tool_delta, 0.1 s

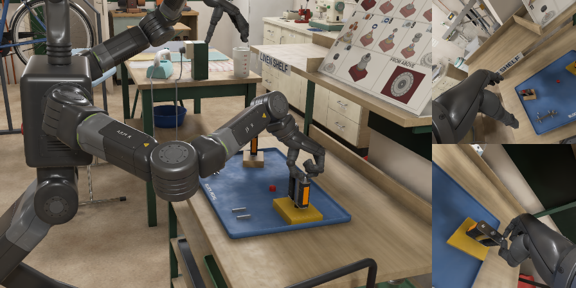R 233 515 1086, 4 99 -16, 96 1 28, 0, tips 16 37 105, 18 58 108, 6 44 75, -10 40 66, -21 39 60. L 34 213 1436, 0 100 0, -96 0 -27, 96, tips 15 12 123, 21 -106 124, 4 -106 125, -13 -107 122, -28 -104 102. Base. Camera 638, 0 36 93, 100 -1 0

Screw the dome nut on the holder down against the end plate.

R501499504511499565500t502500503i500498499m500500500r500500500l501500500 L500499500500500500500 B500500500
